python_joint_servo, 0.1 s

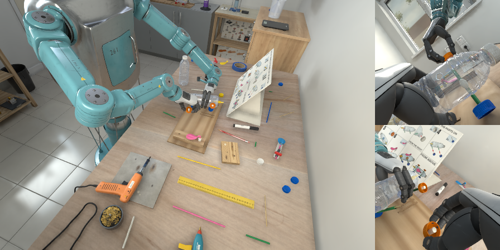R joints 73 31 -95 107 32 -51 81, 476 -13 878, -6 28 -96, 95 30 3, 24, tips 15 28 124, 24 67 125, 6 66 125. L joints 56 25 -78 34 -20 69 68, 517 126 806, -1 -63 -77, -19 76 -62, 28, tips 21 -22 124, 22 -69 125, 4 -62 123. Torso joints 326. Base. Camera 666 -668 1471, -19 67 -72, 94 34 7
right.servo_j([1.281, 0.549, -1.652, 1.860, 0.565, -0.896, 1.408])
right.gripper.move(0.024)
right.move_thumb(0.015, 0.028, 0.124)
right.move_index(0.024, 0.067, 0.125)
right.move_middle(0.006, 0.066, 0.125)
left.servo_j([0.986, 0.439, -1.355, 0.595, -0.354, 1.204, 1.179])
left.gripper.move(0.028)
left.move_thumb(0.021, -0.022, 0.124)
left.move_index(0.022, -0.069, 0.125)
left.move_middle(0.004, -0.062, 0.123)
torso.move(0.326)
base.move(0.000, 0.000, 0.000)

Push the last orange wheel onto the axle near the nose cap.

right.servo_j([1.254, 0.565, -1.615, 1.821, 0.608, -0.721, 1.403])
right.gripper.move(0.009)
right.move_thumb(0.016, 0.038, 0.122)
right.move_index(0.023, 0.061, 0.123)
right.move_middle(0.006, 0.061, 0.123)
left.servo_j([0.986, 0.442, -1.355, 0.602, -0.354, 1.200, 1.179])
left.gripper.move(0.013)
left.move_thumb(0.022, -0.037, 0.122)
left.move_index(0.021, -0.056, 0.122)
left.move_middle(0.004, -0.061, 0.123)
